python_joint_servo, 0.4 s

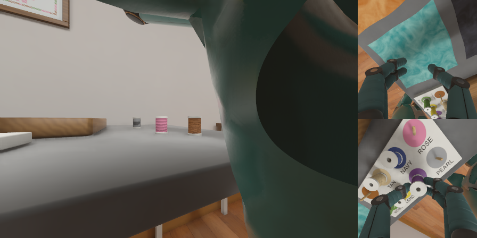R joints 153 27 -78 96 -62 89 72, 359 123 75, 0 0 -100, -87 -49 1, 23, tips 0 -20 145, 12 20 147, -12 20 146. L joints 130 92 -68 74 -81 113 -36, 549 456 121, 1 -1 -100, 63 -77 1, 43, tips 0 31 145, 12 -30 146, -12 -30 147. Torso joints 240. Base. Head -43 0. Camera 149 -61 37, 74 -68 0, -68 -74 0
right.servo_j([2.672, 0.479, -1.363, 1.671, -1.090, 1.553, 1.259])
right.gripper.move(0.023)
right.move_thumb(0.000, -0.020, 0.145)
right.move_index(0.012, 0.020, 0.147)
right.move_middle(-0.012, 0.020, 0.146)
left.servo_j([2.262, 1.599, -1.179, 1.293, -1.418, 1.971, -0.627])
left.gripper.move(0.043)
left.move_thumb(0.000, 0.031, 0.145)
left.move_index(0.012, -0.030, 0.146)
left.move_middle(-0.012, -0.030, 0.147)
torso.move(0.240)
base.move(0.000, 0.000, 0.000)
head.move(-0.743, -0.001)

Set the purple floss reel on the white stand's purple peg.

right.servo_j([2.659, 0.477, -1.372, 1.686, -1.105, 1.537, 1.266])
right.gripper.move(0.009)
right.move_thumb(0.000, -0.012, 0.143)
right.move_index(0.012, 0.013, 0.145)
right.move_middle(-0.012, 0.014, 0.144)
left.gripper.move(0.044)
